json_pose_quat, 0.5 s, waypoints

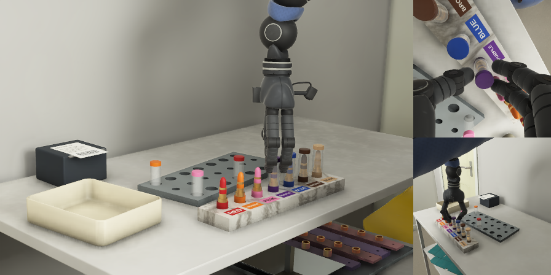R 608 -1 92, -5 8 -100, -57 81 9, 23, tips 0 -23 176, 15 23 178, -15 23 177. Camera 67 1276 472, 47 -85 -24, -87 -49 2
{"arm": {"position": [0.608, -0.001, 0.092], "rotation": [0.012, 0.301, -0.952, -0.044], "gripper": 0.023, "thumb": [0.000, -0.023, 0.176], "index": [0.015, 0.023, 0.178], "middle": [-0.015, 0.023, 0.177]}}

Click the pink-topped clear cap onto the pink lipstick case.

{"arm": {"position": [0.641, 0.018, 0.125], "rotation": [0.011, 0.293, -0.955, -0.046], "gripper": 0.026, "thumb": [0.000, -0.025, 0.177], "index": [0.015, 0.024, 0.178], "middle": [-0.015, 0.024, 0.178]}}
